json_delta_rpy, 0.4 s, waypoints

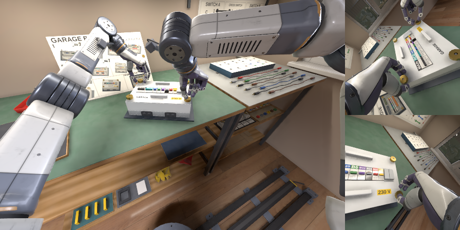R 511 -77 104, 2 1 -100, 76 -65 1, 19, tips 17 37 120, 24 70 125, 6 71 125, -10 40 66, -21 39 59. L 684 137 93, 0 0 -100, -1 100 0, 31, tips 14 -23 124, 24 -70 125, 6 -69 125, -10 -40 66, -21 -39 60. Base. Head -2 41. Camera 132 -4 338, 75 -3 -66, -4 -100 0

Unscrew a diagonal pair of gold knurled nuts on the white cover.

{"right": {"position": {"x": -0.8, "y": 1.1, "z": -6.9}, "rotation": {"roll": -0.7, "pitch": 0.9, "yaw": 0.3}, "grip": 0.58, "thumb": {"thumb_x": -4.8, "thumb_y": -37.7, "thumb_z": 4.6}, "index": {"index_x": 0.1, "index_y": 0.2, "index_z": -0.3}, "middle": {"middle_x": 0.0, "middle_y": 0.2, "middle_z": 0.1}, "ring": {"ring_x": 0.0, "ring_y": 0.0, "ring_z": -0.9}, "little": {"little_x": 0.0, "little_y": 0.0, "little_z": -0.5}}, "left": {"position": {"x": 1.9, "y": 0.5, "z": -3.0}, "rotation": {"roll": 0.2, "pitch": 0.2, "yaw": 0.1}, "grip": 0.34, "thumb": {"thumb_x": 0.1, "thumb_y": 0.1, "thumb_z": 0.0}, "index": {"index_x": 0.1, "index_y": -0.8, "index_z": 0.2}, "middle": {"middle_x": 0.6, "middle_y": -2.3, "middle_z": -0.1}, "ring": {"ring_x": -0.1, "ring_y": -0.1, "ring_z": -0.8}, "little": {"little_x": 0.3, "little_y": 0.0, "little_z": -0.6}}, "base": {"forward": -0.1, "left": 0.1, "turn_left": 0.0}}
